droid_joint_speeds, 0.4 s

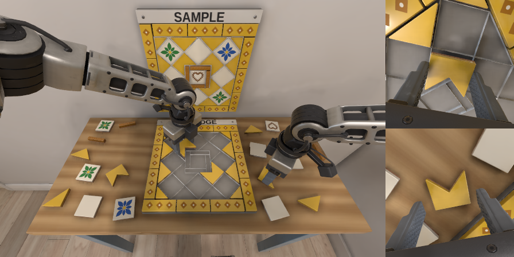R joints 87 60 -115 120 -107 67 14, 346 -243 43, 0 0 -100, -77 63 0, 68. L joints 94 8 -122 83 -82 60 -65, 446 19 44, 0 0 -100, 70 -72 0, 54. Torso joints 413. Base. Head -1 49. Camera 118 -2 503, 66 -1 -75, -2 -100 0

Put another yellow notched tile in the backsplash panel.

[-0.04, -0.08, -0.12, -0.09, -0.07, -0.14, 0.03, 0.38, -0.06, -0.01, -0.02, -0.03, -0.04, -0.04, 0.00, 0.60, -0.003, 0.000, 0.000, 0.000, 0.00, 0.00]
